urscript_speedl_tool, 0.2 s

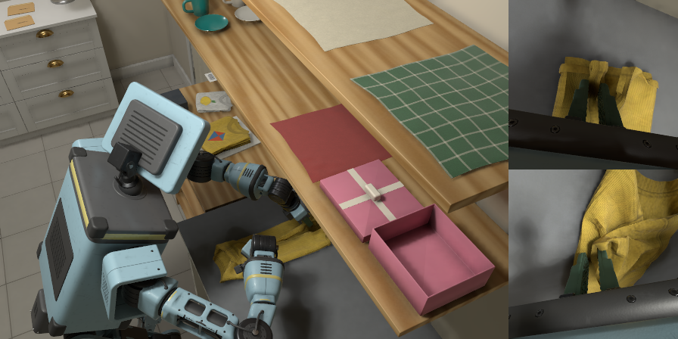R -28 1412 954, -14 94 32, -77 -30 57, 15. L 166 1423 1149, 50 87 5, 37 -16 -91, 15. Base. Camera 1449, -2 71 71, 100 2 0

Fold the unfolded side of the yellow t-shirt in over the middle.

speedl(in_tool([0.000, 0.000, 0.000, 0.00, 0.00, 0.00]), a=5) # right
rq_move(208) # right
speedl(in_tool([0.000, 0.000, 0.000, 0.00, 0.00, 0.00]), a=5) # left
rq_move(208) # left
set_base([0.000, 0.000, 0.00])
